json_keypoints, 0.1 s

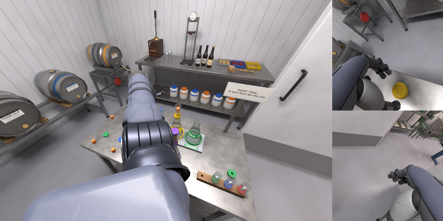R 516 -82 444, 0 0 -100, 100 0 0, 96, tips 15 -12 123, 21 106 124, 4 106 125, -13 107 122, -28 104 102. L 148 876 62, 0 0 -100, 20 -98 0, 56, tips 15 -12 124, 24 -82 125, 6 -82 126, -10 -40 66, -21 -40 59. Head 75 41. Camera 73 81 694, 20 73 -66, 96 -27 0
{"right": {"points": [515.6, -82.1, 563.8, 457.5, -82.1, 443.8, 573.5, -82.1, 443.7], "thumb": [14.9, -12.0, 123.1], "index": [21.1, 105.6, 124.2], "middle": [3.9, 106.3, 125.3], "ring": [-12.5, 106.7, 121.6], "little": [-28.1, 104.4, 102.2]}, "left": {"points": [148.0, 875.4, 181.9, 155.3, 838.5, 61.8, 140.2, 912.5, 61.9], "thumb": [15.0, -11.7, 124.2], "index": [23.9, -82.2, 125.4], "middle": [6.3, -82.3, 125.7], "ring": [-9.6, -40.1, 65.8], "little": [-21.5, -39.5, 59.2]}, "head": [1.301, 0.715]}

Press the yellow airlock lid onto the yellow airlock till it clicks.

{"right": {"points": [515.6, -81.9, 563.8, 457.5, -81.9, 443.8, 573.5, -81.9, 443.7]}, "left": {"points": [148.1, 875.6, 161.2, 155.3, 839.7, 41.2, 140.6, 911.2, 41.2], "thumb": [15.0, -13.7, 124.3], "index": [23.9, -81.3, 125.4], "middle": [6.3, -80.8, 125.7], "ring": [-9.7, -40.3, 65.5], "little": [-21.2, -39.5, 58.6]}, "head": [1.299, 0.715]}
